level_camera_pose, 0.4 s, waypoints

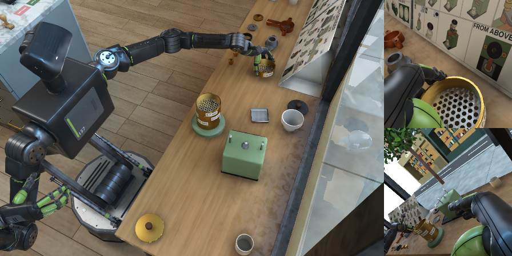R -447 795 377, 40 13 91, 92 -7 -40, 96, tips 15 -12 123, 21 106 124, 4 106 125, -13 107 122, -28 104 102. L 294 1051 1073, 28 93 -22, -72 5 -69, 96, tips 19 4 124, 23 -110 123, 3 -104 125, -22 -91 123, -32 -96 107. Base. Camera 1085, -4 82 57, 100 5 0
R388699344540513591592493460096t500500500i500500500m500500500r500500500l500500500 L574763518528593478428505431096t500500500i500500500m500500500r500500500l500500500 B500500500

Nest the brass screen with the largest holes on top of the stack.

L552740498523593471414505449081t494481500i500503501m502521500r502515500l504498499
